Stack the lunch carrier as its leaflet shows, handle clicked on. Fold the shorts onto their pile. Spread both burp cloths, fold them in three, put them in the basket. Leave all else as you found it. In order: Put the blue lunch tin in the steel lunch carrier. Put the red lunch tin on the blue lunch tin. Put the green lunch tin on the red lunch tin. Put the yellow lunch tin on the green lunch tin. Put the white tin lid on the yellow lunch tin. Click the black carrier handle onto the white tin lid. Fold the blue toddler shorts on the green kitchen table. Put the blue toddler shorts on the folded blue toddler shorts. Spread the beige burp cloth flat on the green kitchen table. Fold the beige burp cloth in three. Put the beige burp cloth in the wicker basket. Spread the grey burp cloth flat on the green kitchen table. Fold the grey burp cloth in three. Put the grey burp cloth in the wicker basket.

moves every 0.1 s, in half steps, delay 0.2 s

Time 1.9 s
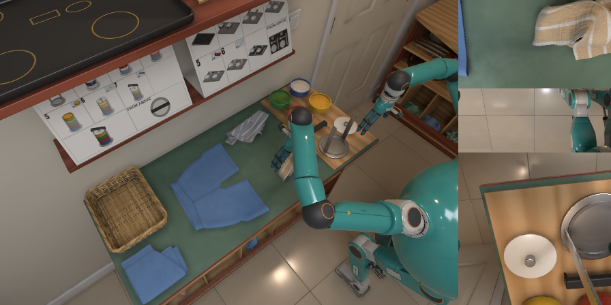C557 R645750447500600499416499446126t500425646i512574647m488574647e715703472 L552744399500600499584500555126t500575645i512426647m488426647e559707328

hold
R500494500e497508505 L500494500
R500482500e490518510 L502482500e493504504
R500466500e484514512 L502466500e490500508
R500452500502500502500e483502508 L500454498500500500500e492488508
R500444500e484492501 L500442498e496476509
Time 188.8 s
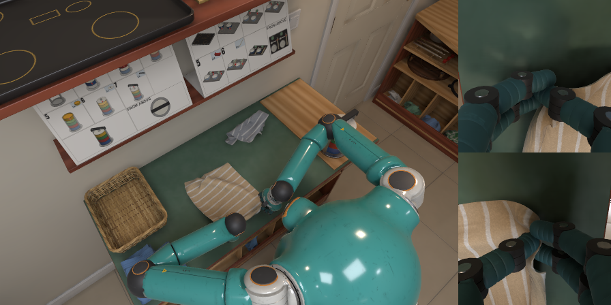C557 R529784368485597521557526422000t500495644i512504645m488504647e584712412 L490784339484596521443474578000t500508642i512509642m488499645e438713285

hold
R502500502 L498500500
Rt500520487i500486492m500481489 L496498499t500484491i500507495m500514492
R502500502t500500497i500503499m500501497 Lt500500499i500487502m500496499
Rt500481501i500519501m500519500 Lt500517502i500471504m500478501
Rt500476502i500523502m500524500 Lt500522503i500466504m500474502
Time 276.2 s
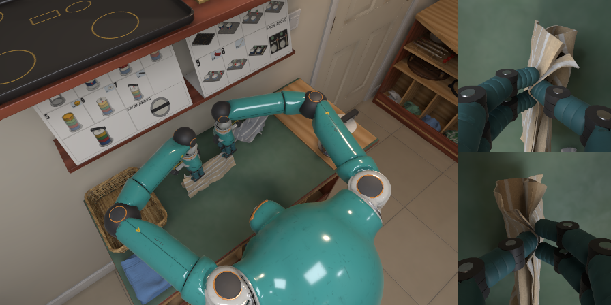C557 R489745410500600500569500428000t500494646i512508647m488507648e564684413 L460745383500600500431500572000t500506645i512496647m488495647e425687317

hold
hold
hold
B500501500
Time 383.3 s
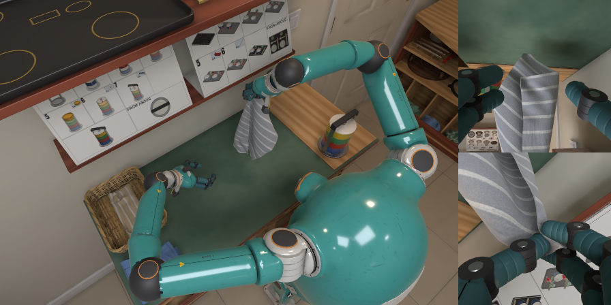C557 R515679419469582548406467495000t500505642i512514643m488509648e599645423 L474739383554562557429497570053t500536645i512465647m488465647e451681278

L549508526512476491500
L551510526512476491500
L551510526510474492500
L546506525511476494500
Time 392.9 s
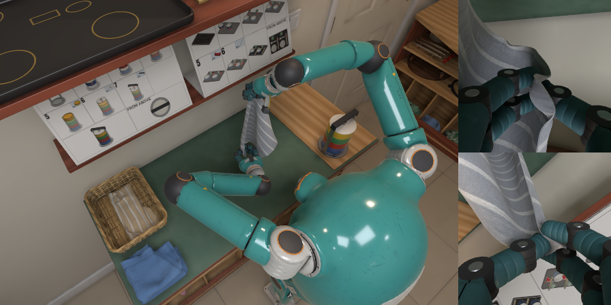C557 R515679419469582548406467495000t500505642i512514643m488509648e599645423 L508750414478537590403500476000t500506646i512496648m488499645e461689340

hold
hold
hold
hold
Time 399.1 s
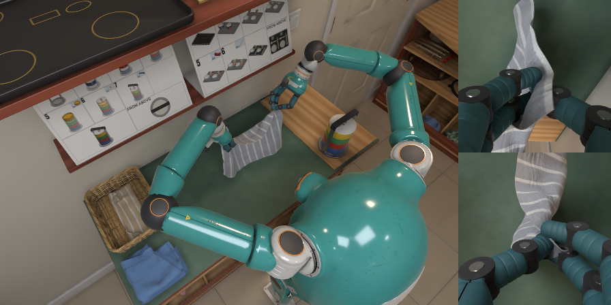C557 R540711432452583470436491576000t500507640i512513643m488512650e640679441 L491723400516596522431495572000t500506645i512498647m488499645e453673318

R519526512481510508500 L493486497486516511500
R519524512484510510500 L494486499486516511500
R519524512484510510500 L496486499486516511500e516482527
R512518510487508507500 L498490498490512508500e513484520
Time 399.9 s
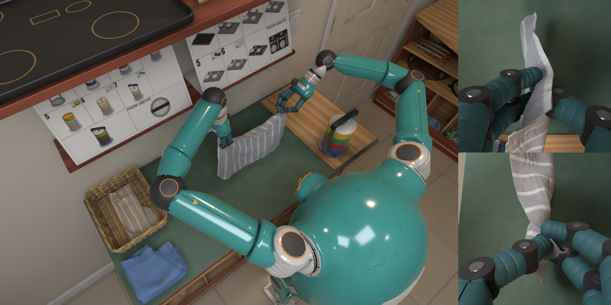C557 R546719436440571462446500584000t500507640i512513643m488512650e652688439 L488719399507600505446500584000t500506645i512498647m488499645e458669327

hold
hold
hold
hold
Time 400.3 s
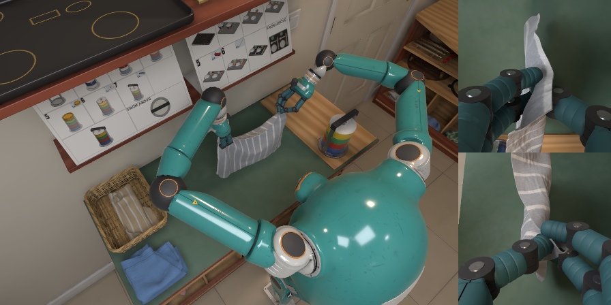C557 R546719436441571462446500584000t500507640i512513643m488512650e651688439 L488718399507600505446500584000t500506645i512498647m488499645e458669327

hold
hold
hold
hold
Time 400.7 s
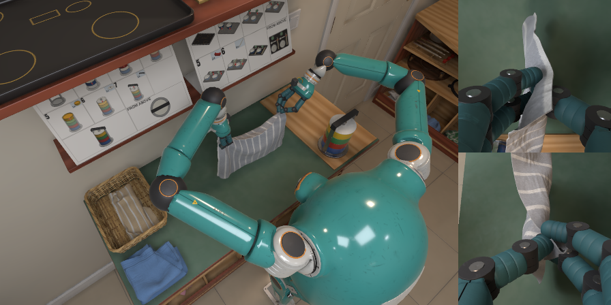C557 R546719436441571462446500584000t500507640i512513643m488511650e651688439 L488719399507600505446500584000t500506645i512498647m488499645e458669327

hold
hold
hold
hold
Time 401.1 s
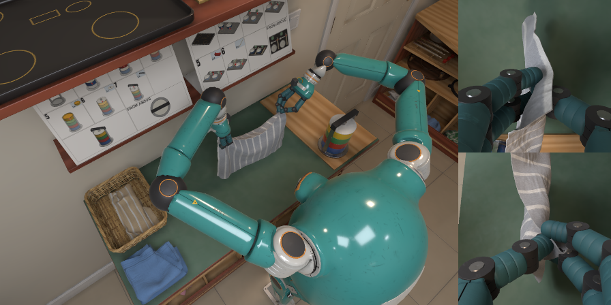C557 R546719436441571462446500584000t500507640i512513643m488511650e651688439 L488719399507600505446500584000t500506645i512498647m488499645e458669327

B500501500
B500505500
B500511500
B499517500
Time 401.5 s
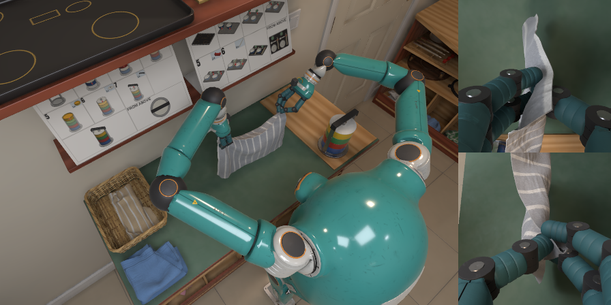C557 R545719436440571462446500584000t500507640i512513643m488511650e651688439 L488718399507600505446500584000t500506645i512498647m488499645e457669327

B499522500
B499527500
B499531500
R498500500 B499533499
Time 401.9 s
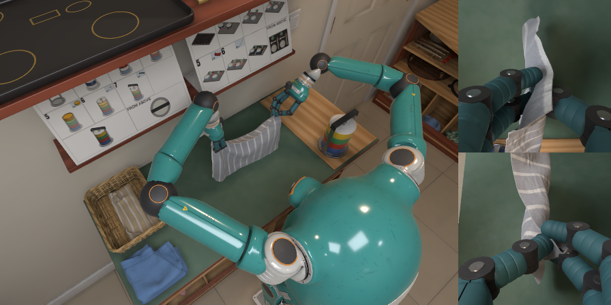C557 R538719430440571462446500584000t500507640i512514644m488511650e643688433 L480718394507600505446500584000t500506645i512498647m488499645e450669322

Ri500486494 B499534499
B499534500
B499533500
B499532500
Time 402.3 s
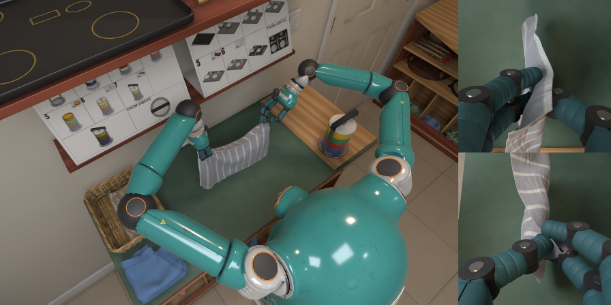C557 R525719422441571462446500584000t500507640i512513644m488511650e631688425 L468719385507600505446500584000t500506645i512498647m488499645e437669313

B499529500
B499524500
B499520500
B499514500
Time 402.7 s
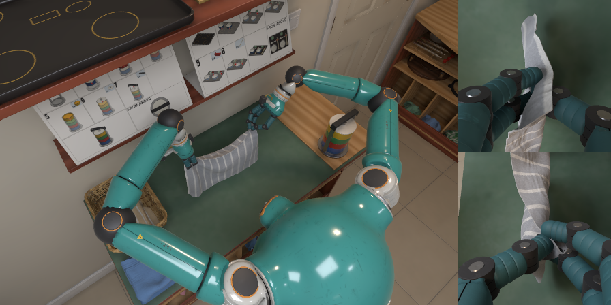C557 R515719414441571462446500584000t500507640i512513644m488511650e621688417 L457719377507600505446500584000t500506645i512498647m488499645e427669306

B499508500
hold
hold
hold
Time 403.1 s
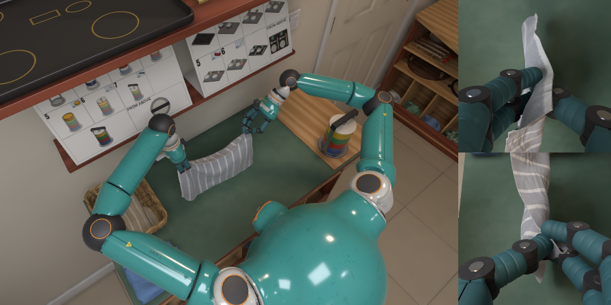C557 R511719412441571462446500584000t500507640i512513644m488511650e618688415 L454719375507600505446500584000t500506645i512498647m488499645e424669303

hold
hold
hold
hold
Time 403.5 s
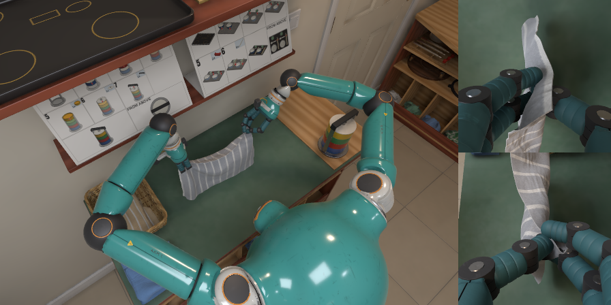C557 R512719412441571462446500584000t500507640i512513644m488511650e618688415 L455719375507600505446500584000t500506645i512498647m488499645e424669303

hold
hold
hold
hold
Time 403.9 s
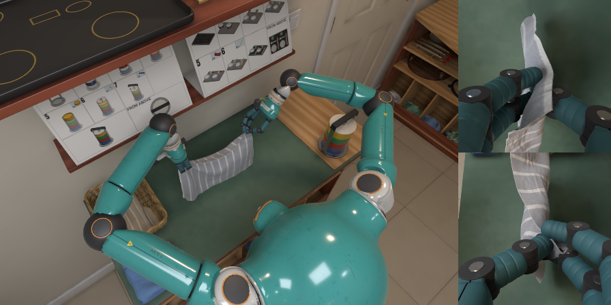C557 R512719412441571462446500584000t500507640i512513644m488511650e618688415 L455719375507600505446500584000t500506645i512498647m488499645e424669303

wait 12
R494504511505500503500 L492504510505500503500
R487508523510500506500 L484508520510500506500
R484508528510500508500 L481510525510500508500
R484508528510500508500 L481508525510500508500
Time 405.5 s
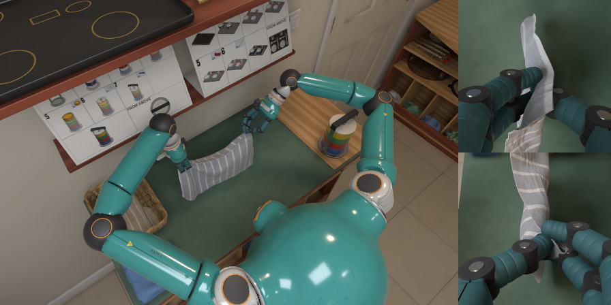C557 R511719414440571464446497584000t500507640i512513644m488511650e617688415 L453719377506600507446497584000t500506645i512498647m488499645e424669303

R485508526512500508500 L481508525512500508500
R485508526512500508500 L481508525512500508500
R486510528512502508500 L481508525512500508500
R486510528512502508500 L483508524512500508500
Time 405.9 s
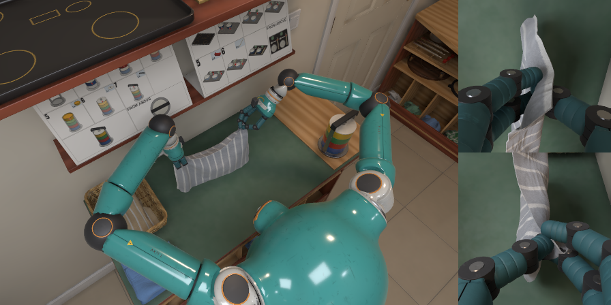C557 R508721420436570469446487583000t500507640i512513643m488511650e615690416 L449721382500599515446487583000t500505645i512498647m488499645e423670304

R486510528512500508500 L483510524512500508500
R483508526510500506500 L482510522511500506500
R483508526510500506500 L481510525511500506500
R485508526512500508500 L481508525512500508500
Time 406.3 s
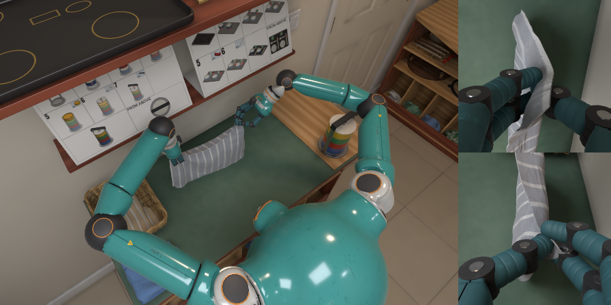C557 R504723426432569475447477582000t500507640i512513643m488511650e613693416 L445723388495597524447477582000t500505645i512498647m488499645e423672304

R486510528512500508500 L483508524510500508500
R487508525510500508500 L484506522510500506500e500500502
R491504516 L488504513507500505500
R497502505502502502500
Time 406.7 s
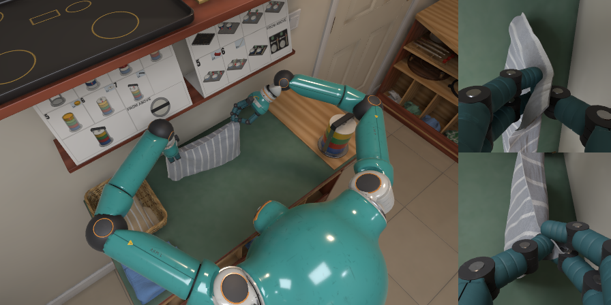C557 R501725432428567481449468579000t500507640i512513643m488511650e611695417 L441725393490594531449468580000t500505645i512498647m488499645e423673305

L500500500
R502500498500500500500
hold
hold
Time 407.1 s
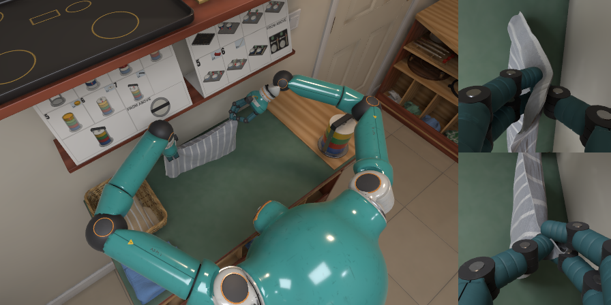C557 R500725433427566483450466579000t500507640i512513643m488511650e611695417 L440725394489594534449465579000t500505645i512498647m488499645e423673304

hold
hold
hold
hold
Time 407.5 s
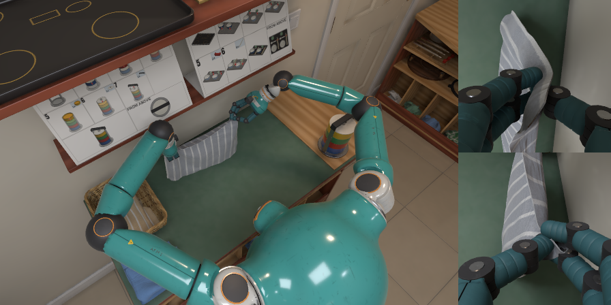C557 R500725433427566482449466579000t500507640i512513643m488512650e611695417 L440725394489594533449466579000t500505645i512498647m488499645e423673304

hold
hold
hold
hold
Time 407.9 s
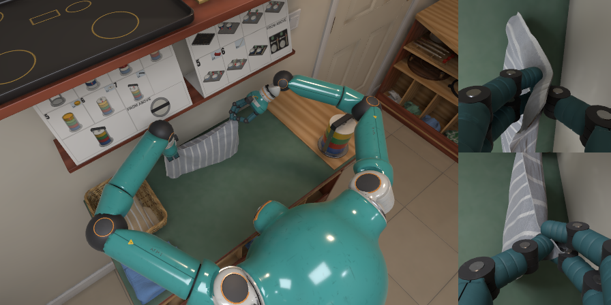C557 R500725433427566482449466579000t500507640i512513643m488511650e611695417 L440725395489594533449466579000t500505645i512498647m488499645e423673304

hold
hold
hold
hold
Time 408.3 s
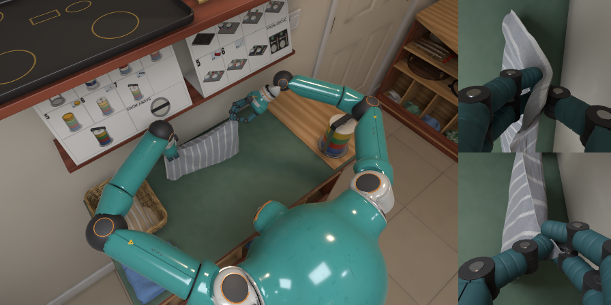C557 R500725433427566482449466579000t500507640i512513643m488511650e611695417 L440725394489594533449466579000t500505645i512498647m488499645e423673304

hold
hold
hold
hold
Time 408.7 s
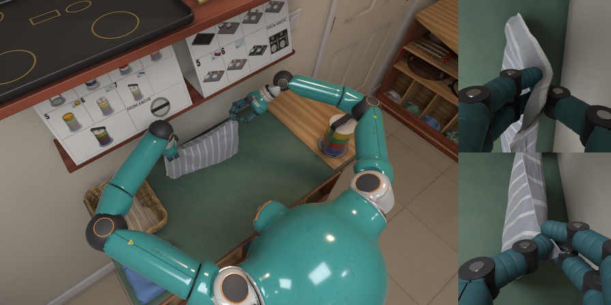C557 R500725433427566482449466579000t500507640i512513643m488511650e611695417 L440725394489594533449466579000t500505645i512498647m488499645e423673304

hold
hold
hold
hold
hold
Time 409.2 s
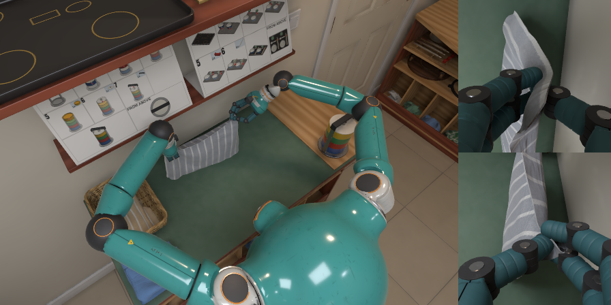C557 R500725433427566482449466579000t500507640i512513643m488511650e611695417 L440725394489594533449466579000t500505645i512498647m488499645e423673304

hold
R502516498e504498499 L501514496
R505530495 L503530493
R507536492 L504538491
R508536492 L506536489
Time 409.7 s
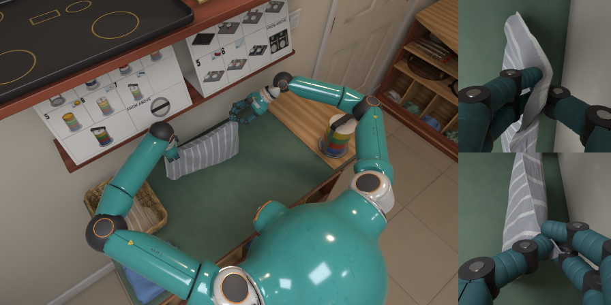C557 R501729432427566482449466579000t500507640i512513643m488511650e612696416 L440728394489594533449466579000t500505645i512498647m488499645e422675304

R510534488 L508532488
R511530485 L509532484
R512530481 L512530481
R512528479 L514528480
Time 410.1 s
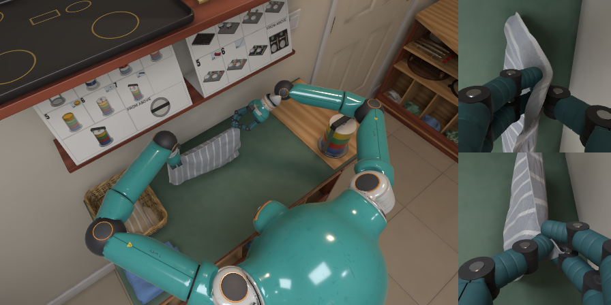C557 R503736430427566482449466579000t500507640i512513643m488511650e615699415 L442736391489594533449466579000t500505645i512498647m488499645e421678302

R514528479 L514528479
R514526480 L512526479
R514528480 L512528479
R514528479 L514528479
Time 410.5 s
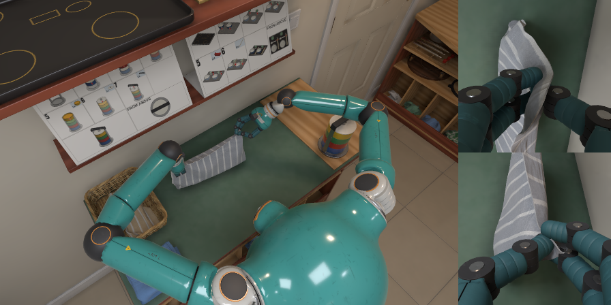C557 R505742425427566482449466579000t500507640i512513643m488511650e619701414 L445742386489594534449465579000t500505645i512498647m488499645e420680300

R514528479 L514526480
R514526480 L514526480
R514526479 L514528479e498504492
R514528479 L514528479
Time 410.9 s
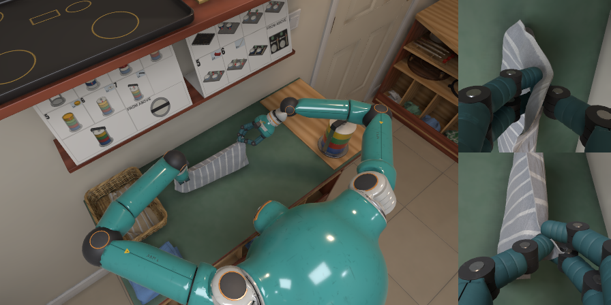C557 R509748421427566482449466579000t500507640i512513643m488511650e623702413 L448748382489594534449465579000t500505645i512498647m488499645e419682298

R512528481 L512526479
R514530479 L514530479
R514526480 L514528479
R514526479 L512528479
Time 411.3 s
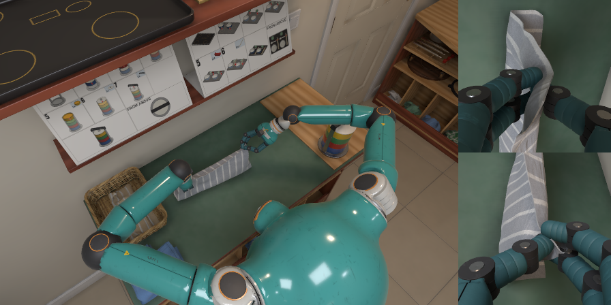C557 R511754416427566482449466579000t500507640i512513643m488511650e626704411 L451754377489594534449466579000t500505645i512498647m488499645e418684296

R512528479e509500496 L512528479
R514528479 L514526480
R514526480 L514526479
R514526479 L516528478
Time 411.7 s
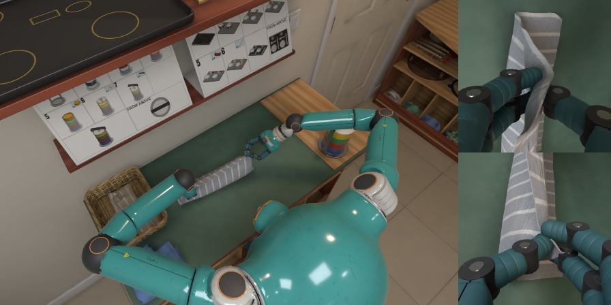C557 R514760411427566482449466579000t500507640i512513643m488511650e628705410 L454760372489594534449465579000t500505645i512498647m488499645e417687295

R514526479 L514526479
R516526478 L516526478
R516526478 L514526479
R513526477 L515526476
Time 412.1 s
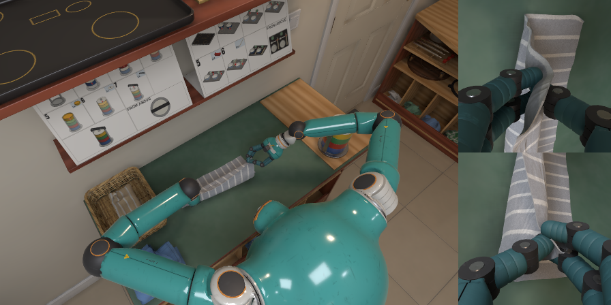C557 R518766407427566482449466579000t500507640i512513643m488511650e631706409 L457766368489594534449466579000t500505645i512498647m488499645e417690293

R513526477 L515526476
R516524478 L515524476
R516524478 L513524477
R515526476 L513524477
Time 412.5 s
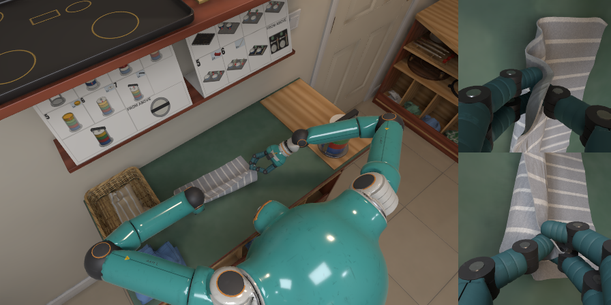C557 R521771402427566482449466579000t500507640i512513643m488511650e633708407 L460771362489594534449466579000t500505645i512498647m488499645e417694292

R515522476 L515524476
R517522476 L517522476
R517520476 L517522474
R517520474 L517520474
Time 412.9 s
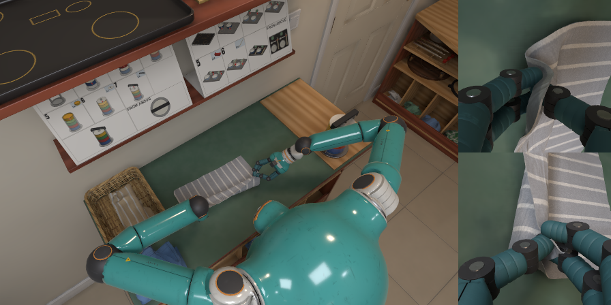C557 R524777396427566482449466579000t500507640i512513643m488511650e636709405 L464776357489594534449466579000t500505645i512498647m488499645e416698291

R517518474 L517518474
R515516476 L515516476
R509510486 L509510484
hold
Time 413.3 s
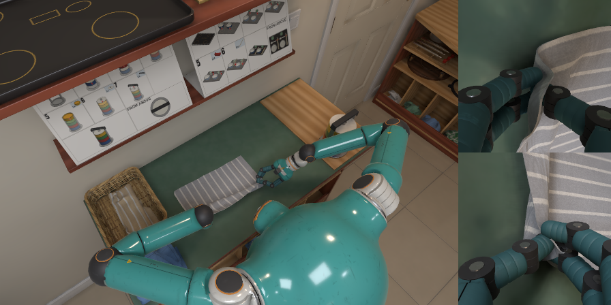C557 R528780391427566482449466579000t500507640i512513643m488511650e638711403 L467780352489593534449465579000t500505645i512498647m488499645e416702290

L500500500
hold
hold
hold
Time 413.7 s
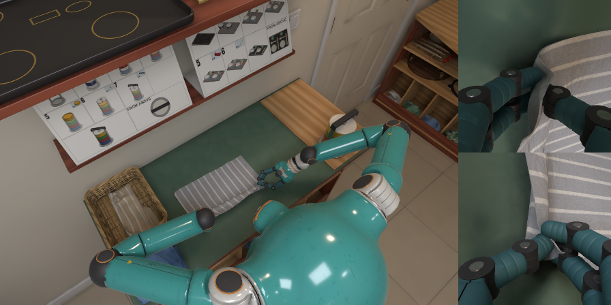C557 R528781390427566482449466579000t500507640i512513643m488511650e639712403 L468781351489594534449466579000t500505645i512498647m488499645e416702290

hold
R505502495504502501500 L503504495502500502500
R508506488507502503500 L508508488505500503500
R511508485507500505500 L509510484507500505500
R509506486507500505500 L509510484507500505500
R510506488507500505500 L509510484507500505500
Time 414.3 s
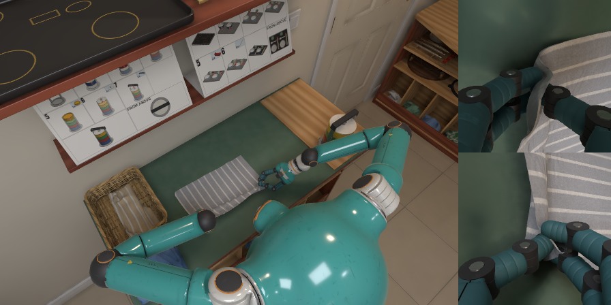C557 R529782388426566484450463578000t500507640i512513643m488511650e641713401 L469782349487593536450463578000t500505645i512498647m488499645e417705289

R510506488507500505500 L509510484505500505500
R509506486507500505500 L509508484505500505500
R508506488505500505500 L507508486507500505500
R507504492 L504506491e500508500
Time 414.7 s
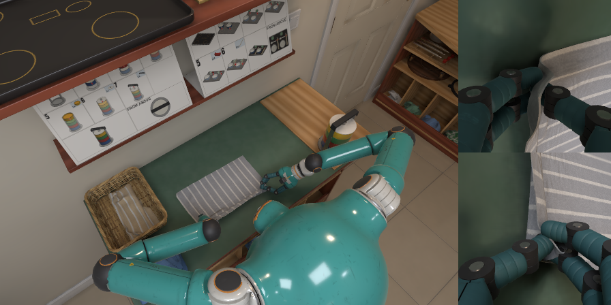C557 R531783385424564487451457576000t500507640i512513643m488511650e644717397 L470784346484590540451457576000t500505645i512498647m488499645e417709288

hold
hold
hold
hold
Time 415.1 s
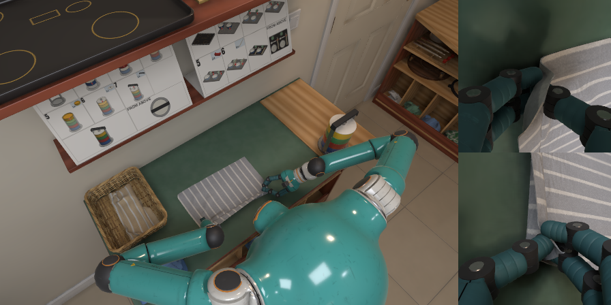C557 R532784384423563488452455575000t500507640i512513643m488511650e646718396 L471785344483589543452455575000t500505645i512498647m488499645e417710288

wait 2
R500500500498500498500t500516488i500488495m500469483 L500498500498500498500t500473483i500523486m500518489
R500500500495500495500t500500497i500496499m500484490 L500496500493500495500t500489492i500507494m500504496
R500498500492500493500t500476504i500508502m500505496e489482515 L500496500492500493500t500512499i500485499m500484500
R500498500493500495500t500465505i500514503m500516497 L500498500492500493500t500524501i500475500m500474502
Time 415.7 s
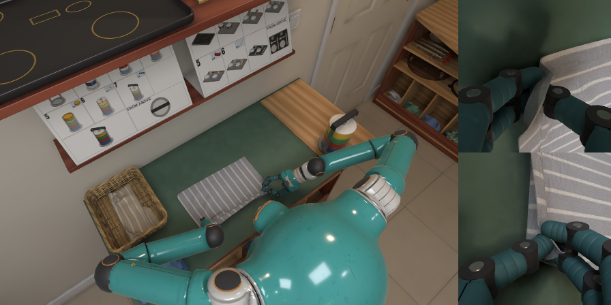C557 R532784384424563487451456576000t500507640i512513643m488511650e645717397 L471784344484590541451456576000t500505645i512498647m488499646e417709288

R502498498491500496500t500462507i500516503m500519498 L500498500491500496500t500527502i500473500m500472502
R502498498490500494500t500476503i500510502 L500498500491500496500t500518501i500482500m500481501
R500498500492500493500t500492501m500507500 L500498500492500493500t500506500i500493500m500493500
R500500498492500493500m500501500 L500498500492500493500m500499500
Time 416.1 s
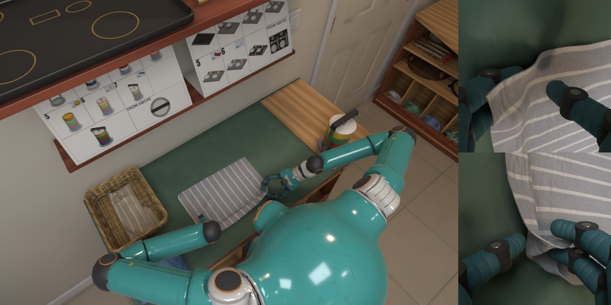C557 R532783383426565483450463578034t500474645i512526646m488525647e643713400 L471784344487593535450463578034t500527645i512476647m488475647e417706289

R502498498491500496500t500502500 L502498498491500496500
R503498495491500496500 L503498497493500495500
R505498493493500495500 L505498495493500495500
R506500489492500493500t500501500 L506498490491500496500
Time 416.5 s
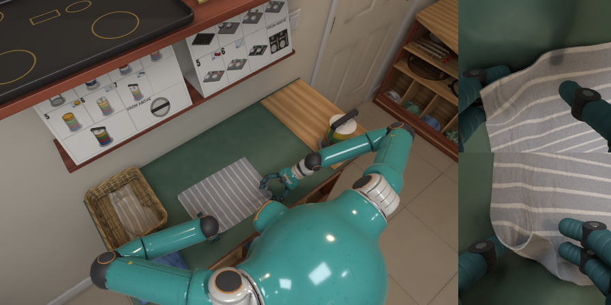C557 R533783383429567479449470581041t500470646i512528647m488528646e641711402 L472784344491595530448470580041t500530645i512472647m488472647e416704289

R508500488492500493500 L506500489490500494500
R508500488491500496500e495488505 L506500489492500493500
R508500488491500496500 L508498490493500495500
R508498488493498495500 L508498490493500495500
